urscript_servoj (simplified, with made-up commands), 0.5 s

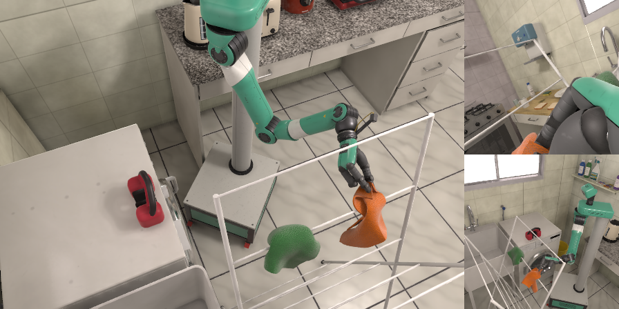R joints -82 24 116 -59 -83 94, 367 602 1241, 48 73 -49, 88 -40 26, 0, tips 26 38 153, 26 60 154, 9 56 79. Camera 1067 404 2288, -52 -20 -83, -37 93 0
servoj([-1.4304, 0.4194, 2.0174, -1.0326, -1.4443, 1.6321])
rq_move(255)
set_thumb([0.026, 0.038, 0.153])
set_index([0.026, 0.060, 0.154])
set_middle([0.009, 0.056, 0.079])

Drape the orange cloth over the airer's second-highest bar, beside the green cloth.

servoj([-1.4342, 0.3208, 1.9945, -0.9945, -1.4504, 1.7336])
set_thumb([0.025, 0.072, 0.140])
set_index([0.032, 0.030, 0.138])
